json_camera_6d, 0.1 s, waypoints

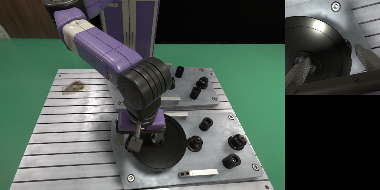R -8 140 476, -4 62 78, -100 2 -7, 98. Camera 520, 5 -62 -78
{"arm": {"position": [-0.008, 0.140, 0.476], "rotation": [0.064, 0.785, -0.616, -0.997, 0.023, -0.075], "gripper": 0.098}}

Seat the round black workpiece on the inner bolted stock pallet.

{"arm": {"position": [-0.007, 0.122, 0.452], "rotation": [0.064, 0.785, -0.616, -0.997, 0.024, -0.074], "gripper": 0.098}}
